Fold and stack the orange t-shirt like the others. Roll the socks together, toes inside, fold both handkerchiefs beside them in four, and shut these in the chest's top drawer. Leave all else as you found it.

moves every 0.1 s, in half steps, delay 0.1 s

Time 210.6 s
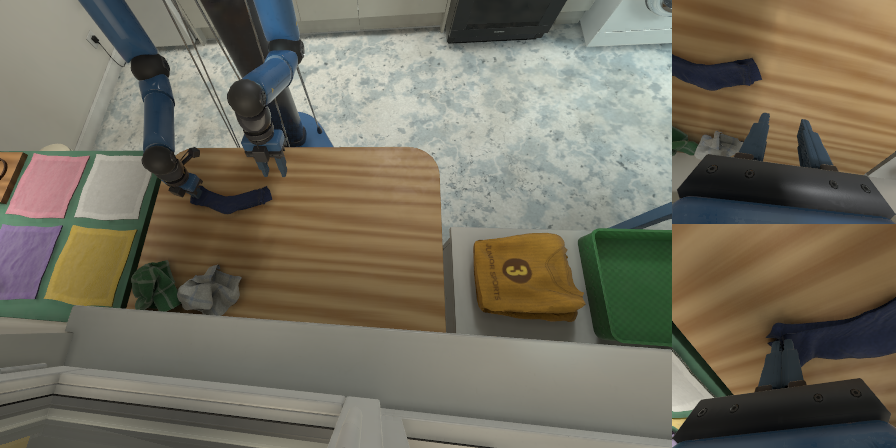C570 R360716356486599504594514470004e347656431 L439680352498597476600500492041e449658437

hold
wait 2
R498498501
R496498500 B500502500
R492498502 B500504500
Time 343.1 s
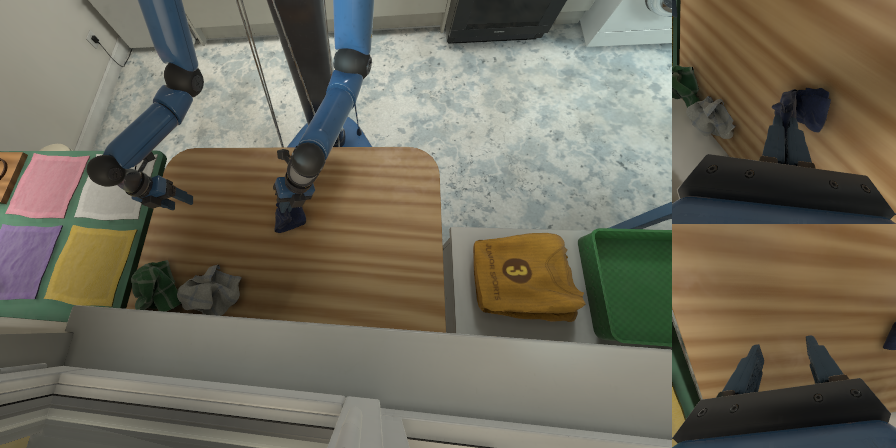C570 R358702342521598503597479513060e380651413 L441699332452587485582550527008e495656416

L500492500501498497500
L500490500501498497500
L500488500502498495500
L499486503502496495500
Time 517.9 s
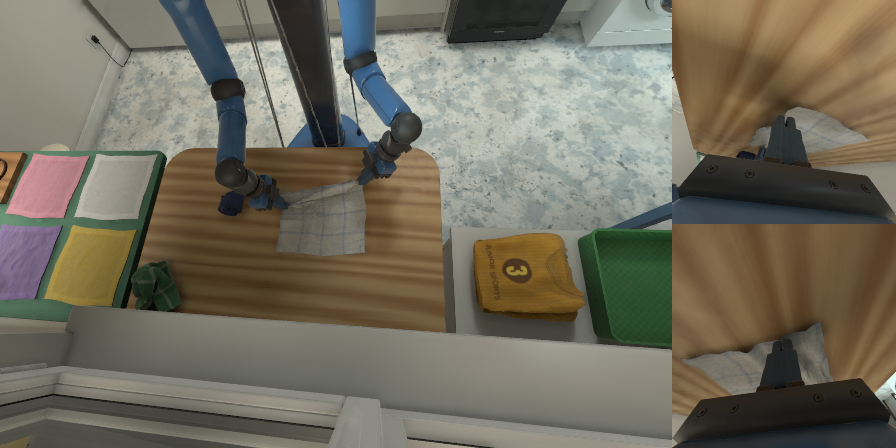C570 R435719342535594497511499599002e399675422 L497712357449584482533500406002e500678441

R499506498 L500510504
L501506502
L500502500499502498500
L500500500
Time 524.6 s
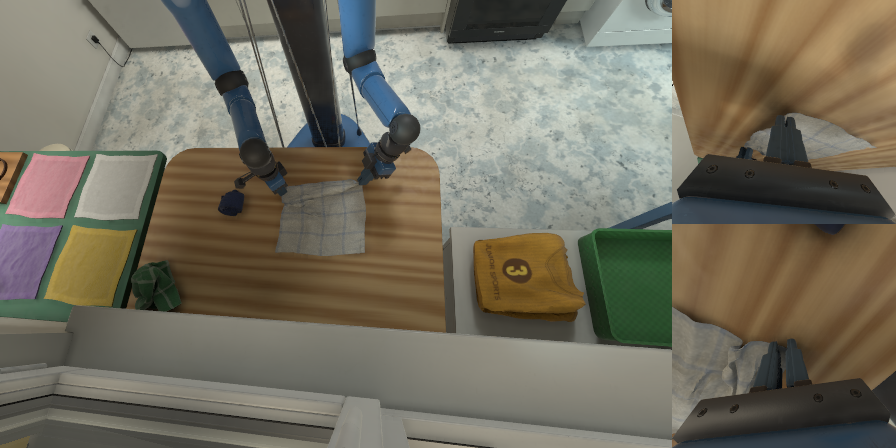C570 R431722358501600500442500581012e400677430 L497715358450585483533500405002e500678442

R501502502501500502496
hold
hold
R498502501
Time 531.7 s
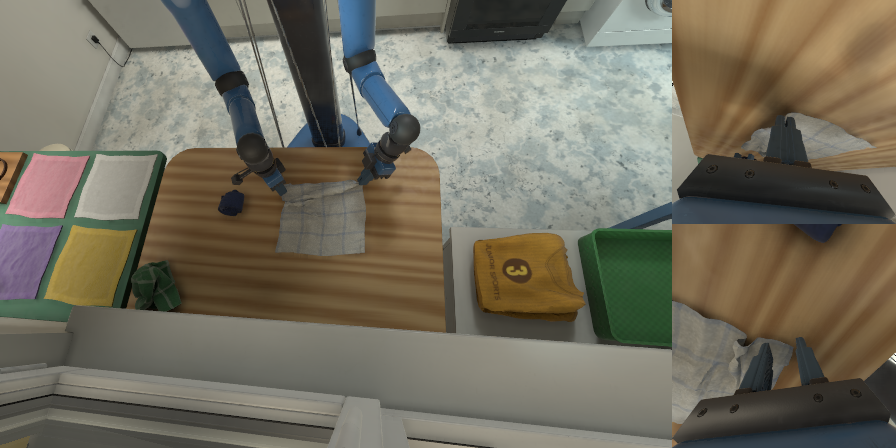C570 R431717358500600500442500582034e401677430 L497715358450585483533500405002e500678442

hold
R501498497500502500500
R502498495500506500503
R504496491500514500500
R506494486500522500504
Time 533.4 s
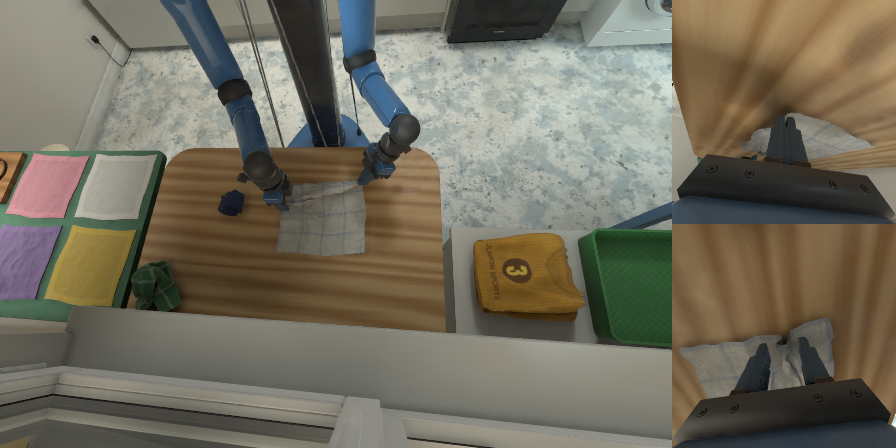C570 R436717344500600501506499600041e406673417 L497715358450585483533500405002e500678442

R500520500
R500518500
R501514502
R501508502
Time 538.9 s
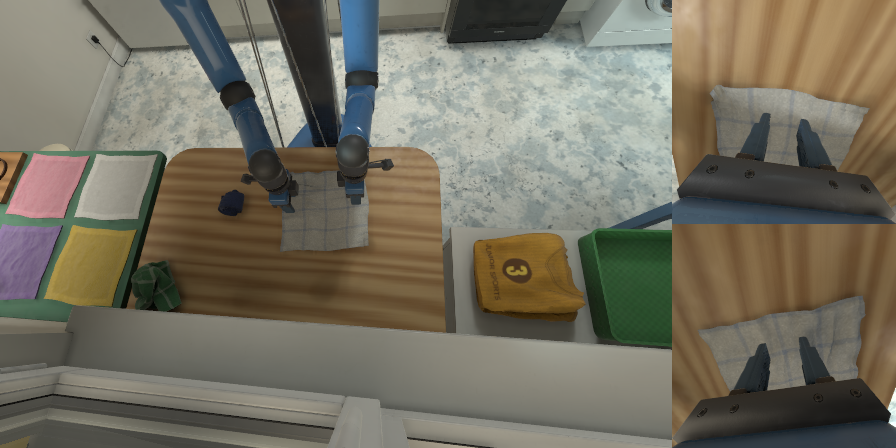C570 R443710340500600500501500600042e410670411 L492709343498600498500498400039e501677421

R504494494 L494500480
L496500488
R502498499500500500497
R501500502500500500497
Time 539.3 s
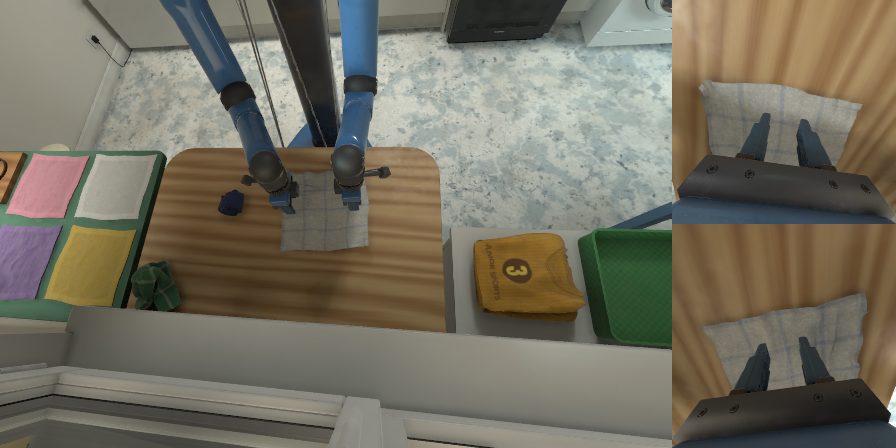C570 R443709339500600500501500600042e411670409 L491709339500600500499500400039e500676415

hold
R500500500
hold
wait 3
R500504500 L499502503
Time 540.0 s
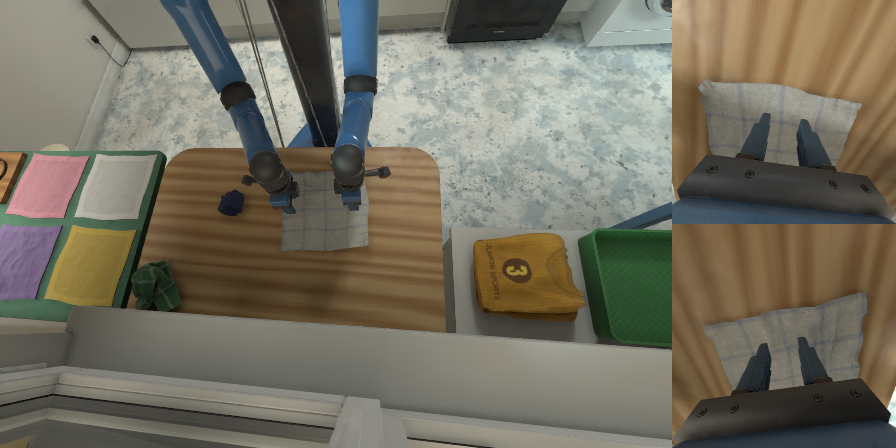C570 R443709339500600500501500600039e411669409 L491709339500600500499500400039e500676415

R501510502 L500506504502498499500
R499518503500498500500 L500516504
R499528503 L500528504
R499536503500498500500 L500536504500498500500
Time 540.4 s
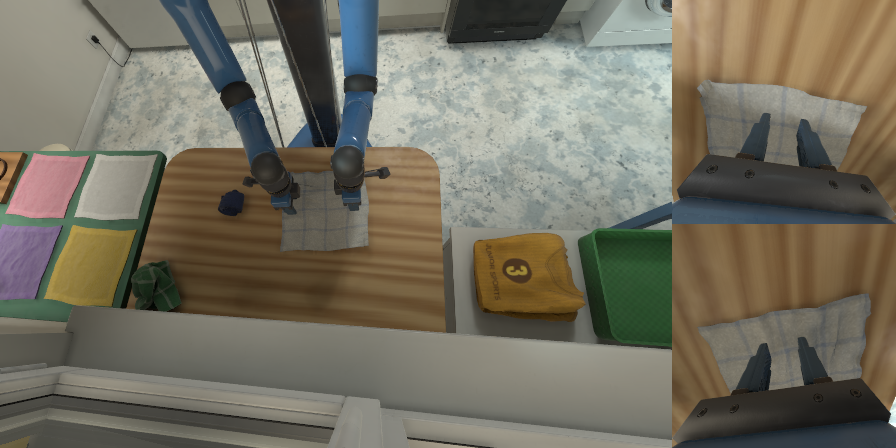C570 R443712339500600500500500600039e411670410 L491712340500600500500500400039e500676416

R501538502 L502536504
R501532502500498500500 L502530504
R501524502 L501524502
R500518500 L500518500
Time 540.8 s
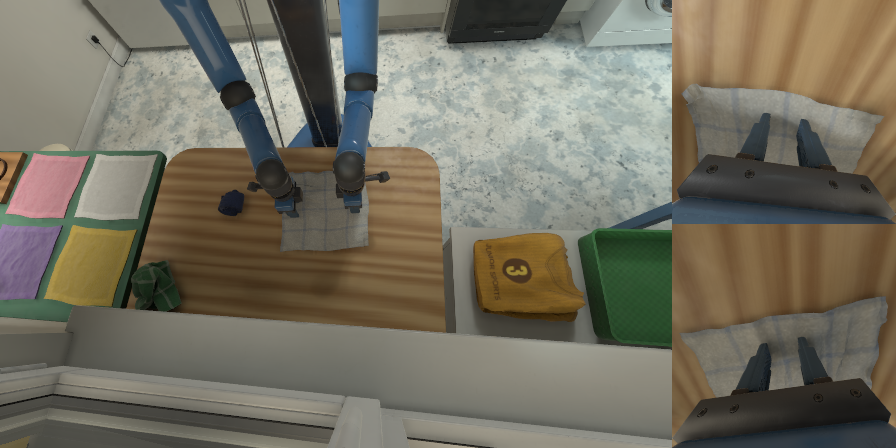C570 R444719340500600500498500600039e410670411 L492719341500600500501500400039e500676418

R498514501 L500514500
R500510500 L498510501
R500506500 L498506501
L500502500
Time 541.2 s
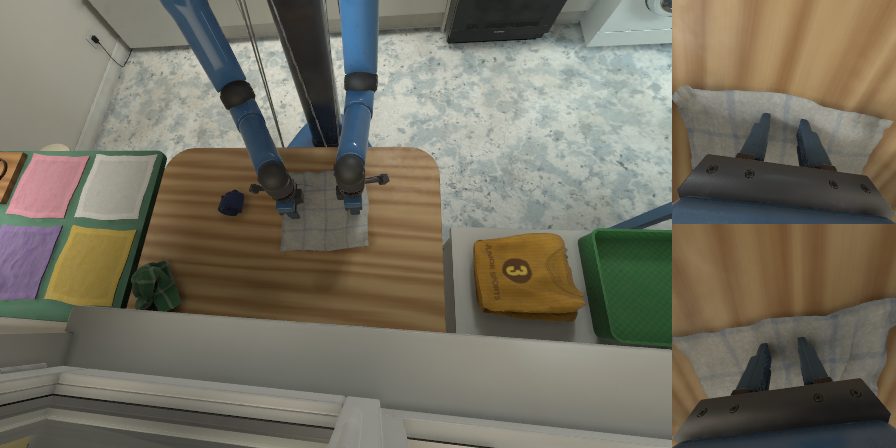C570 R444722340500600500498500600039e410671412 L491722341500600500501500400039e500676419

hold
hold
R500504500500500500495 L500502500500500500495
hold
R500504500500500500495
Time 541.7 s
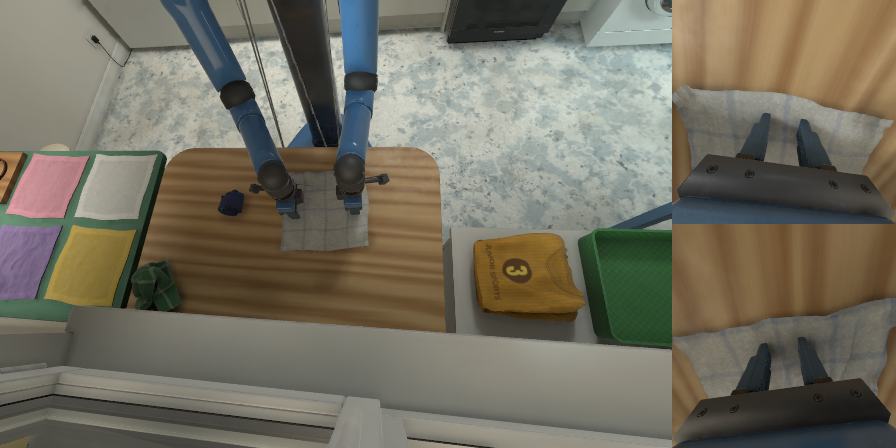C570 R444722340500600500498500600039e410671412 L491722341500600500501500400039e500676419

hold
R500504500500500500497
L499502498500500500497
hold
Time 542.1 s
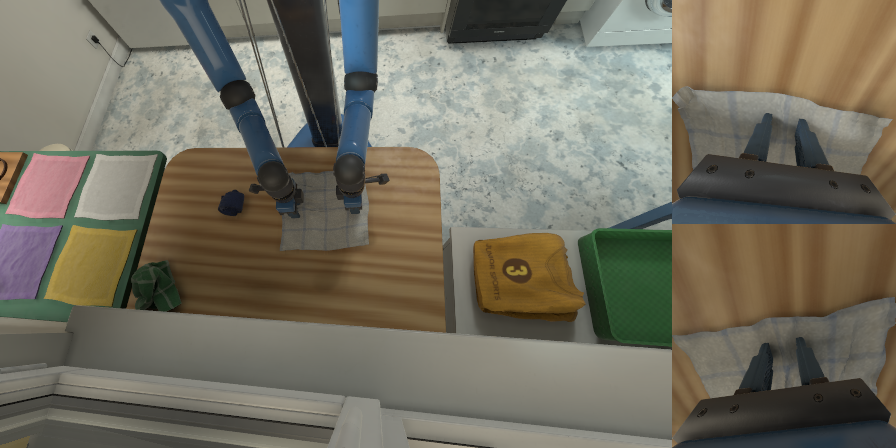C570 R444722340500600500498500600034e410671412 L491722341500600500501500400031e500676419

R500504500500500500509
L502502499
hold
hold
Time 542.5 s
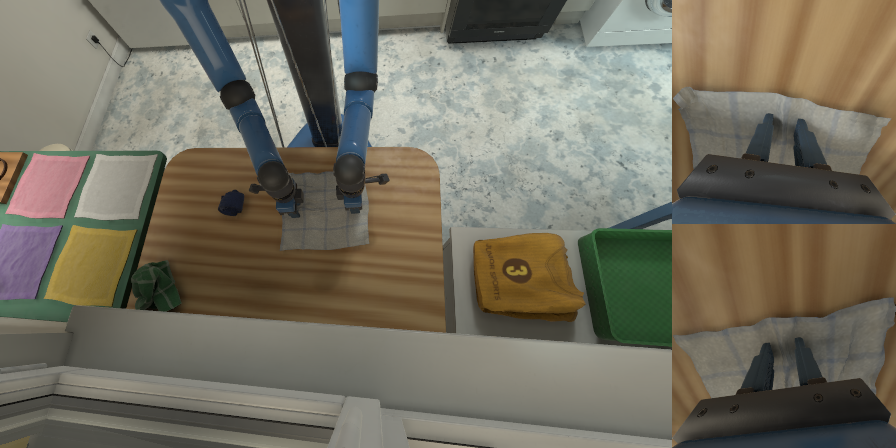C570 R444722340500600500498500600033e410671412 L491722341500600500501500400031e500676419

R500504500500500500494 L500502500500500500496
hold
hold
hold
R498504501500500500497
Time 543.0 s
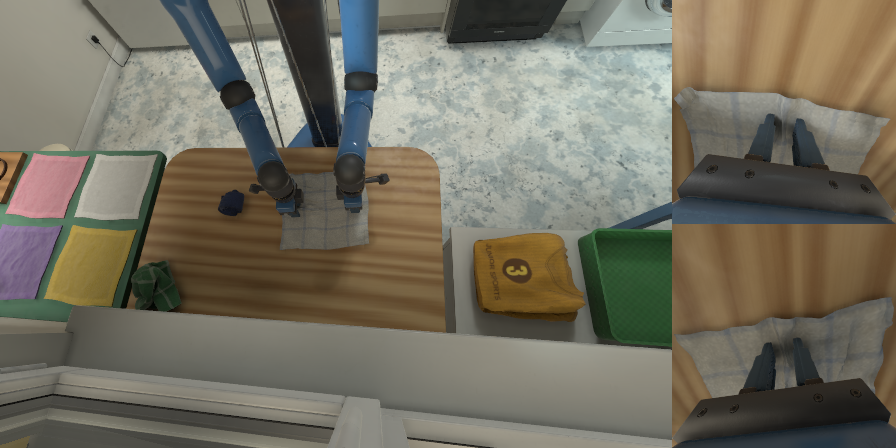C570 R444722340500600500498500600027e410671412 L491722341500600500501500400027e500676419

hold
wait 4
R500504500500500500503
hold
hold
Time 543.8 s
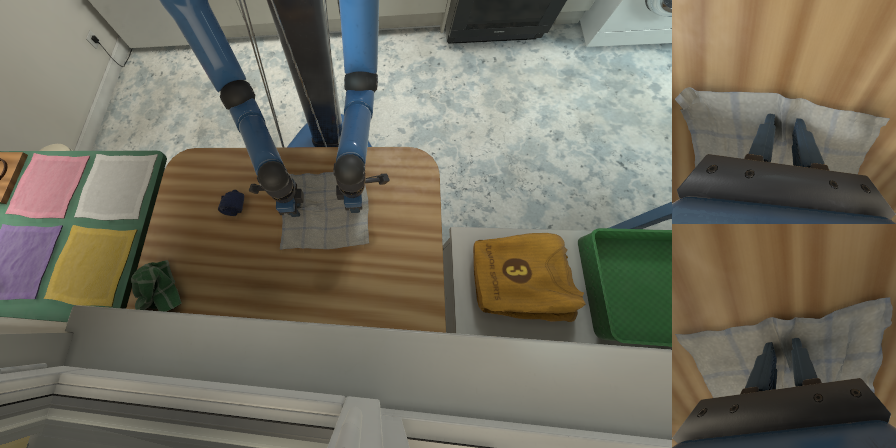C570 R444722340500600500498500600025e410671412 L491722341500600500501500400027e500676419

hold
R498504501501500502497
hold
hold
hold
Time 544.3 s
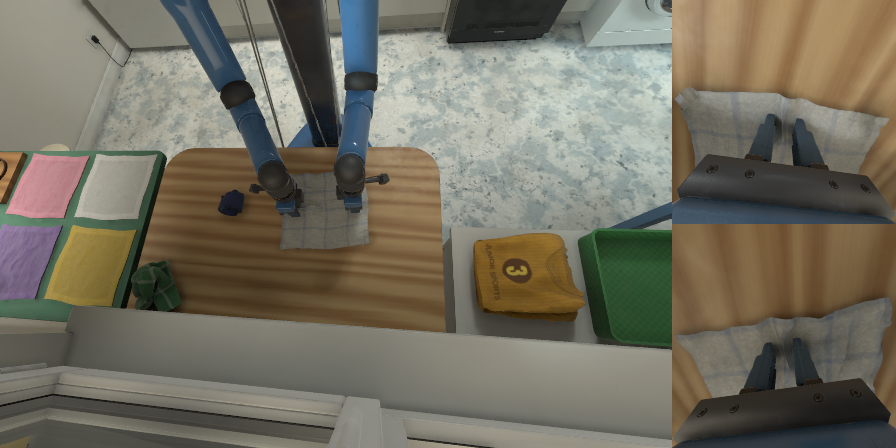C570 R444722340500600500498500600024e410671412 L491722341500600500501500400027e500676419

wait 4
R500504500500500500503
hold
hold
hold
R498504501502500499497
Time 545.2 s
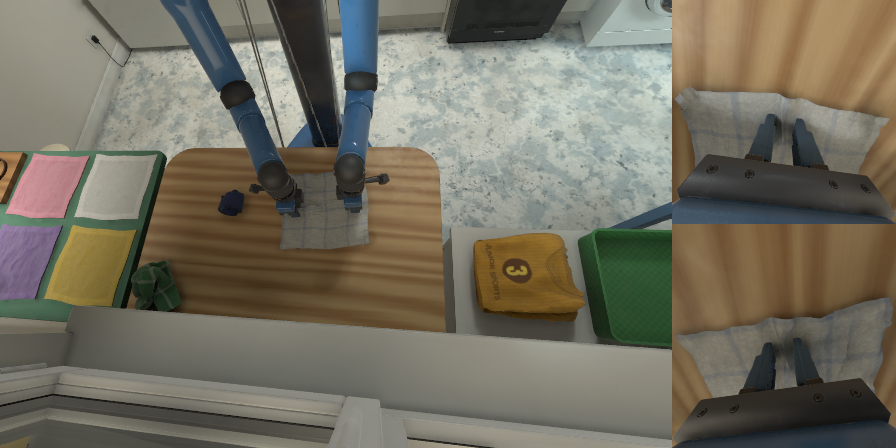C570 R444722340500600500498500600027e410671412 L491722341500600500501500400027e500676419

hold
hold
R500504500500500500509
hold
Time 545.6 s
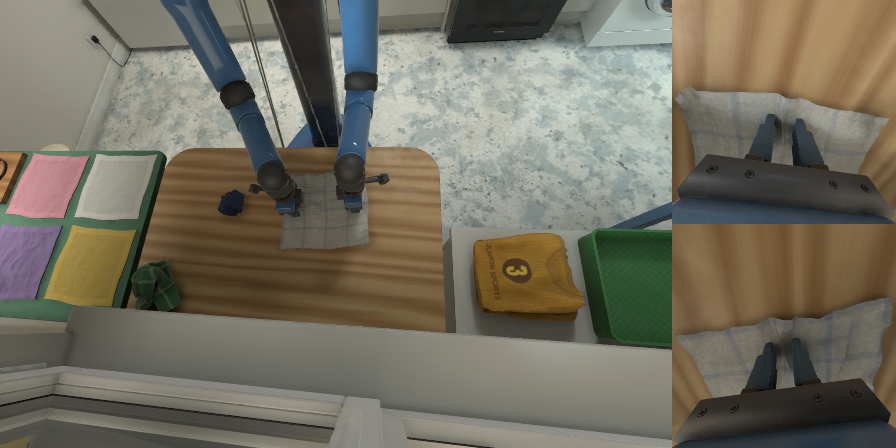C570 R444722340500600500498500600024e410671412 L491722341500600500501500400027e500676419

hold
hold
hold
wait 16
R499504503500500500494 L499502498500500500493
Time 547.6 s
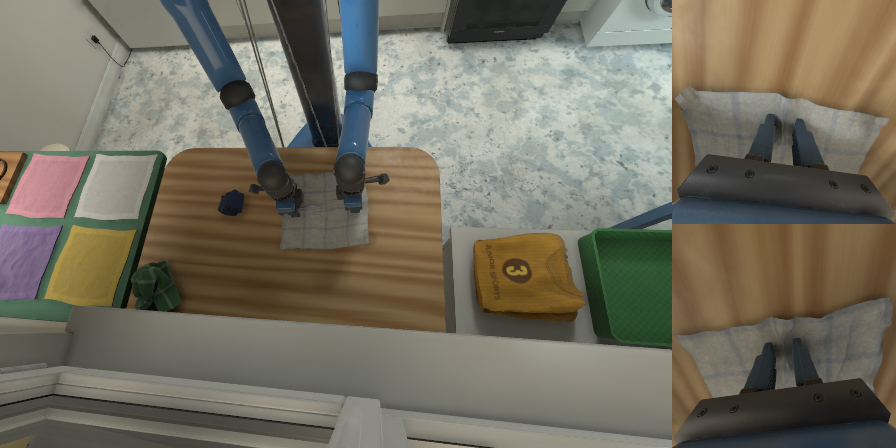C570 R444722340500600500498500600026e410671412 L491722341500600500501500400027e500676419

hold
hold
R500504500 L500502500500500500504
hold
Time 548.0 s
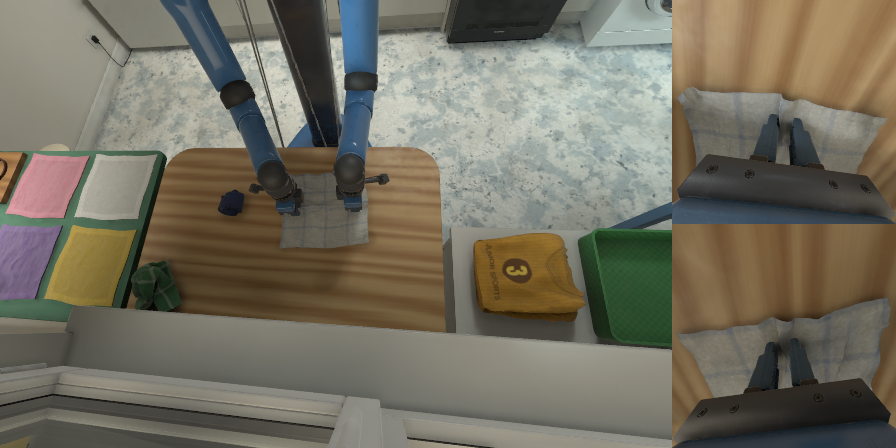C570 R444722340500600500498500600020e410671412 L491722341500600500501500400020e500676419

hold
hold
L500502500500500500497
hold
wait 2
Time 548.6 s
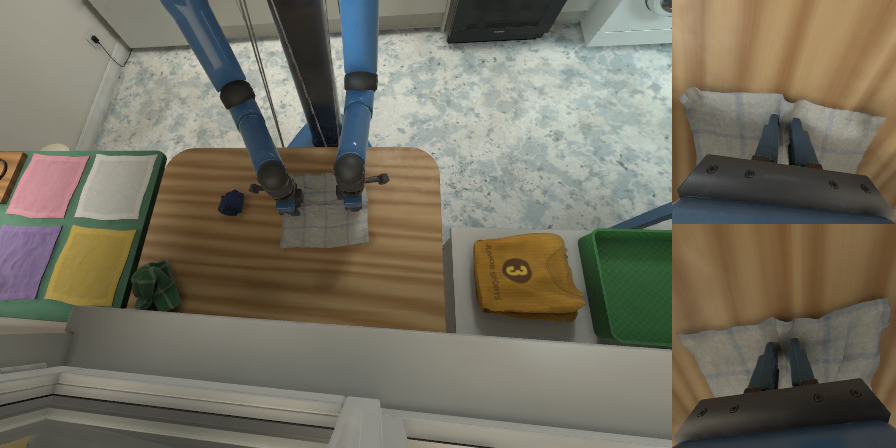C570 R444722340500600500498500600020e410671412 L491722341500600500501500400018e500676419

hold
hold
hold
L502502499502500499503
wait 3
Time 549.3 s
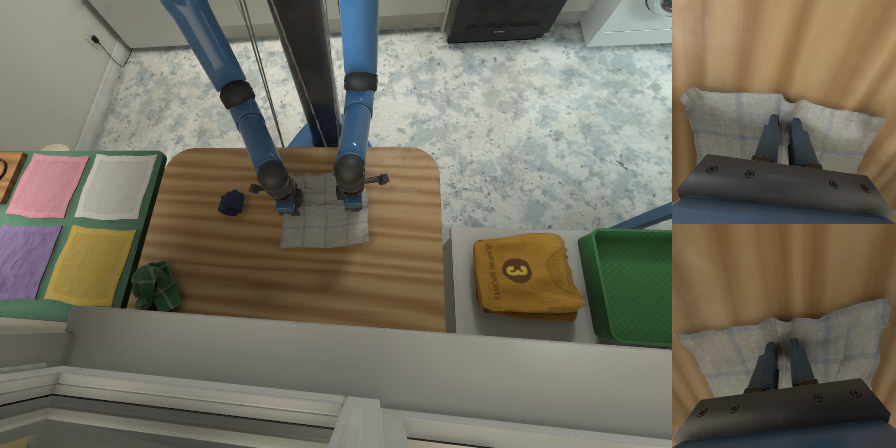C570 R444722340500600500498500600020e410671412 L491722341500600500501500400018e500676419

L499502498500500500503
L499502498500500500497
hold
hold
hold
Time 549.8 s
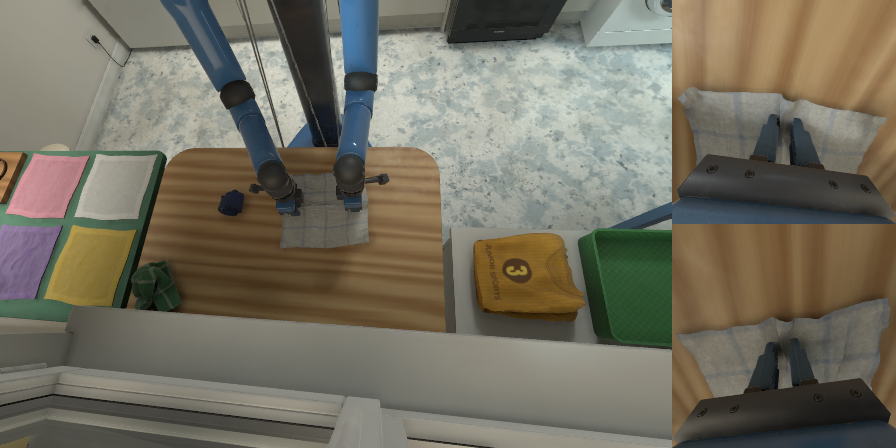C570 R444722340500600500498500600020e410671412 L491722341500600500501500400019e500676419

hold
hold
hold
L500502500500500500503
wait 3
L500502500500500500503
L500502500500500500497
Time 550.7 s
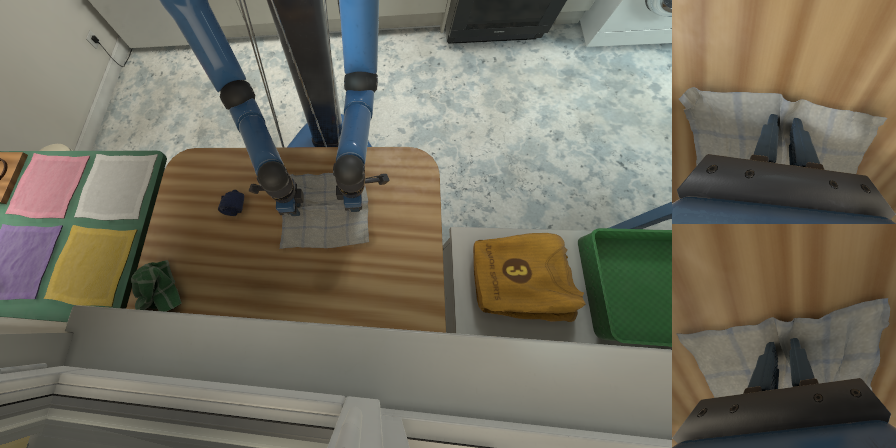C570 R444722340500600500498500600020e410671412 L491722341500600500501500400021e500676419

hold
hold
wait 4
L501502497500500500503
hold
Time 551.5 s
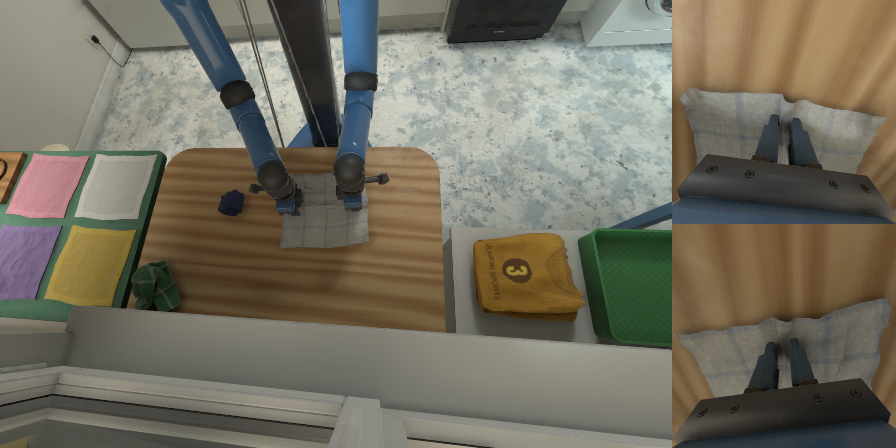C570 R444722340500600500498500600020e410671412 L491722341500600500501500400018e500676419

hold
L500502500500500500497
hold
hold
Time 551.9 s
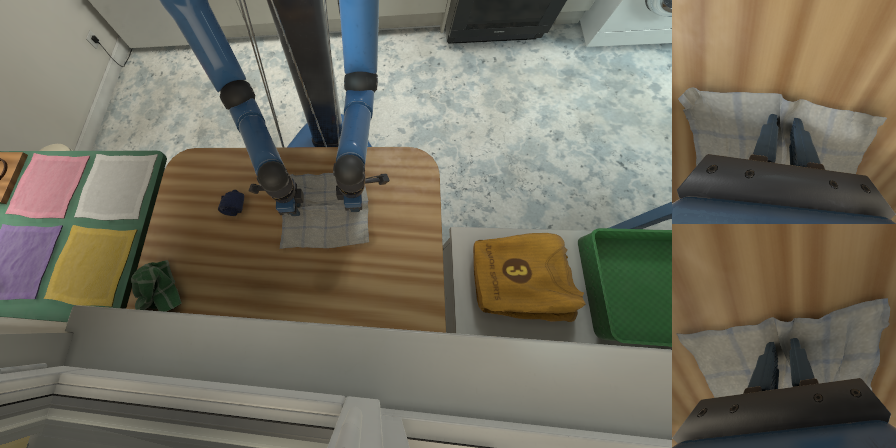C570 R444722340500600500498500600020e410671412 L491722341500600500501500400021e500676419

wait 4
L500502500500500500503
hold
R500504500500500500493 L500502500500500500496
hold
hold
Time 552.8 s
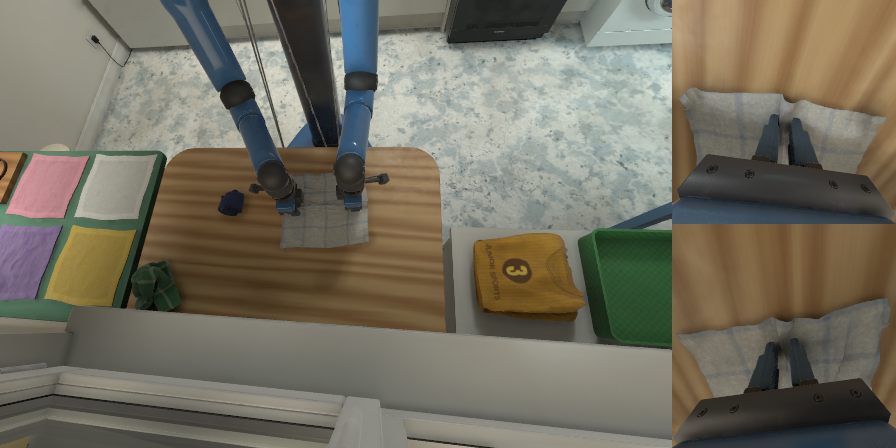C570 R444722340500600500498500600020e410671412 L491722341500600500501500400021e500676419

R500504500500500500504
hold
L499500498502500499497
R500504500500500500497
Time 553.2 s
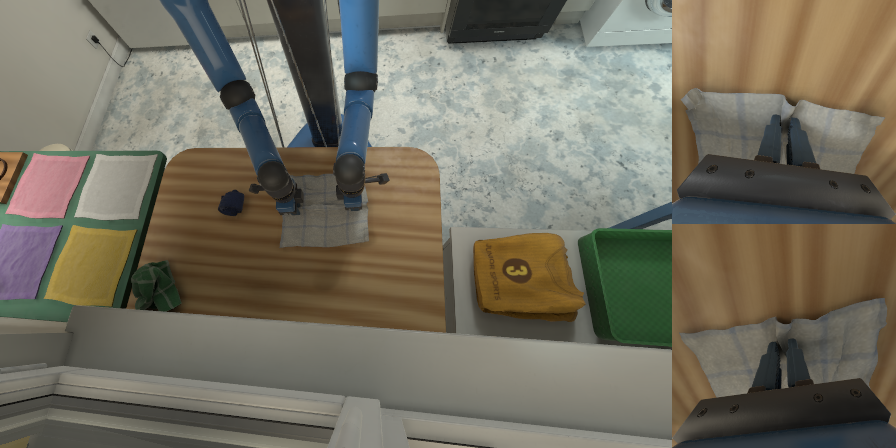C570 R444722340500600500498500600014e410671412 L491722341500600500501500400011e500677419

hold
hold
R498504501500500500509 L502502499
R498504501500500500490
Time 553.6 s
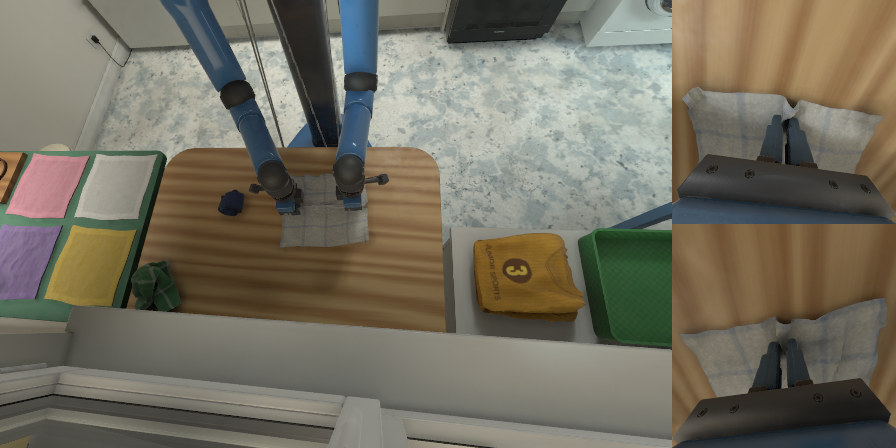C570 R444722340500600500498500600011e410671412 L491722341501600501501500400011e500676419

L500500500500500500503
R500504500503500501497 L500500500500500500497
hold
R500504500500500500500
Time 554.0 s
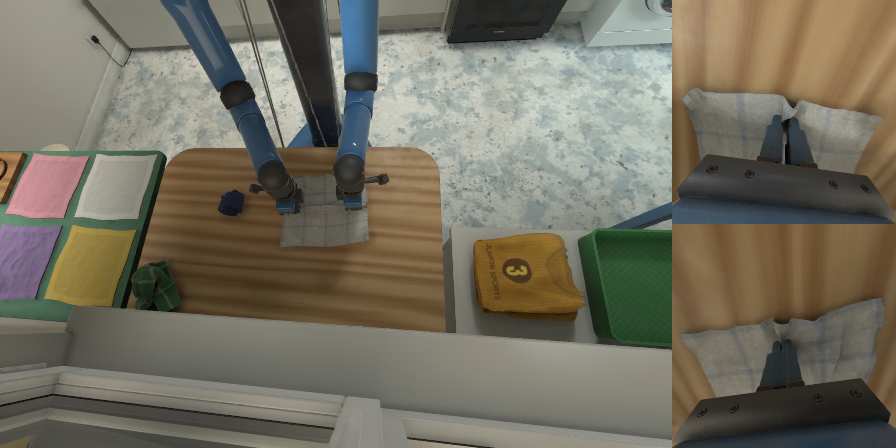C570 R444722340500600501498499600002e410671412 L491722341501600500501500400012e500676419

hold
hold
hold
R498504501500500500495 L500502500500500500495
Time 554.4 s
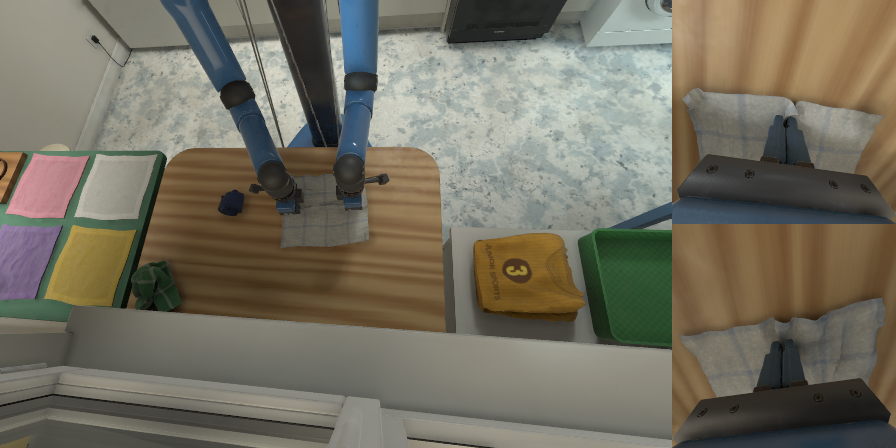C570 R444722340500600500498500600006e410671412 L491722341501600500501500400006e500676419

hold
hold
hold
hold
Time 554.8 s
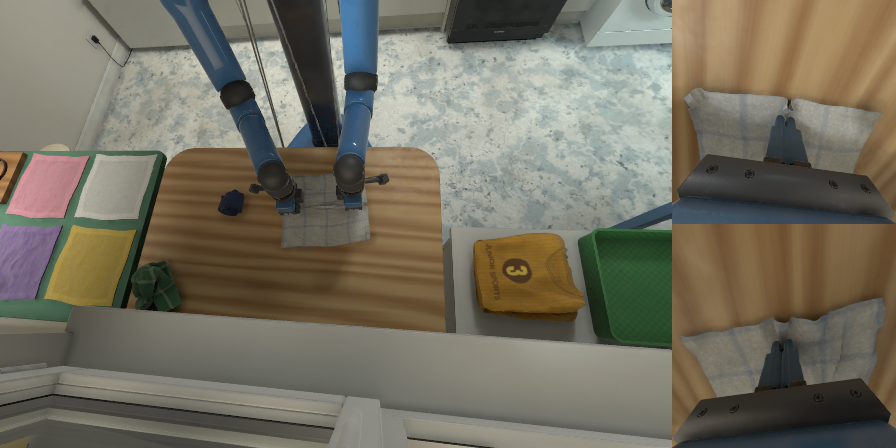C570 R444722340500600500498500600002e410671412 L491722341500600500501500400002e500676419

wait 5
R499498498 L501496497498500501500
R499492498497502499500 L500490496496500502500
R498482496494502496500 L499482494495500503500
R499476498492502497500 L499476494493500504500
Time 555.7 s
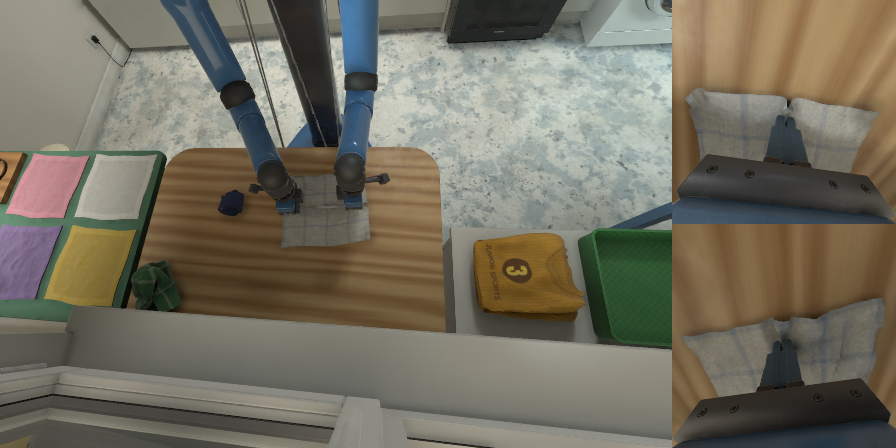C570 R444721339501600499499501600002e410671412 L492721341500600499501499400002e500677419

R500470496489502497500 L499470494488502504500
R499468494487502496500 L500468491487502505500
R498466492486502494500 L501466488487502505500
R497464490486502494500 L500464487487502505500
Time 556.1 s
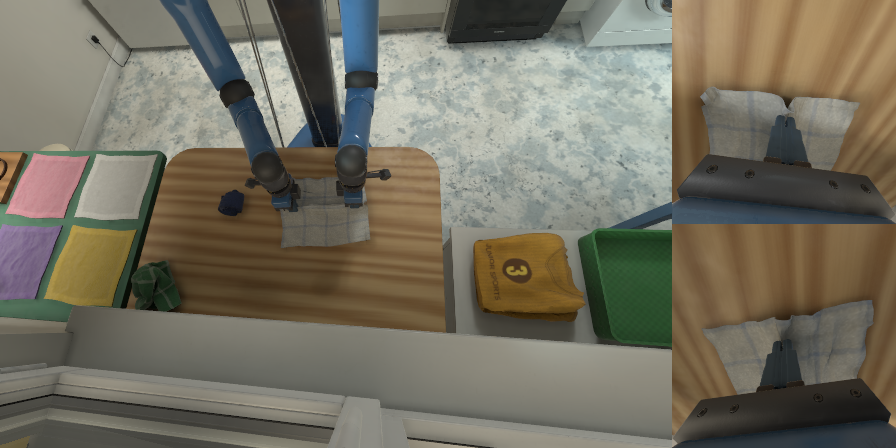C570 R443715339503600491500509600002e408672415 L491715339497600491500491400002e501677421

R498462487487504496500 L498462483487502505500
R499460485487504496500 L498460479485502506500
R499460480487504496500 L500460473485502506500
R497460477487506496500 L499460471487502505500
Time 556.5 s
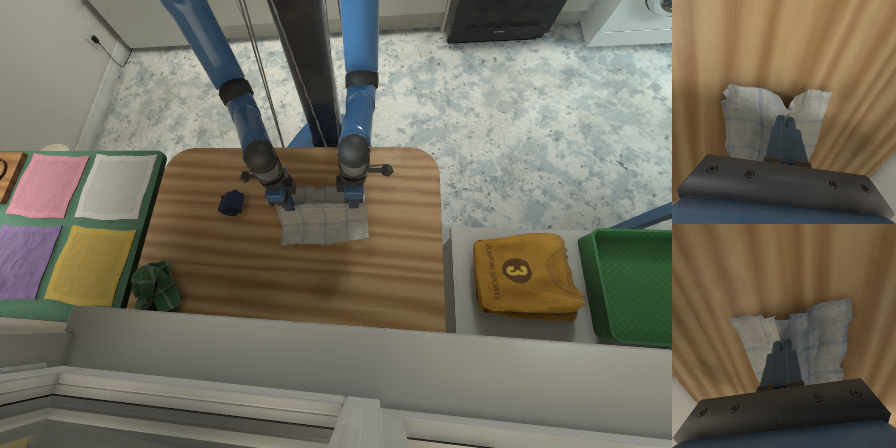C570 R443707336507598480503519598002e407673417 L491707335493598481499481402002e501677421

R498460474485506497500 L497460468487502505500
R500460473485506497500 L499460467487502505500
R498460474485506497500 L499460467485502506500
R497462477486506498500 L498464470485502506500
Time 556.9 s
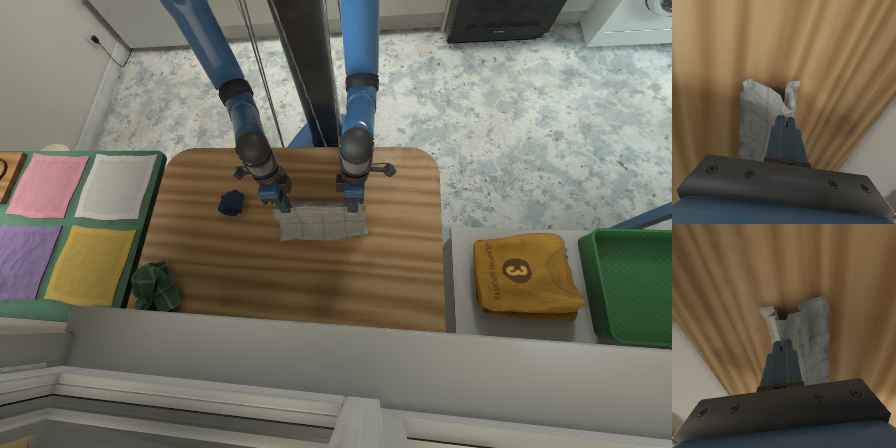C570 R443698330509595470508530595002e407673416 L491698328488595471499471404002e501676417

R499468480487504497500 L498468474488502504500
R500472482489504497500 L498472479490502503500
R497478486 L498478483492502502500
R497484490496502500500 L499484489
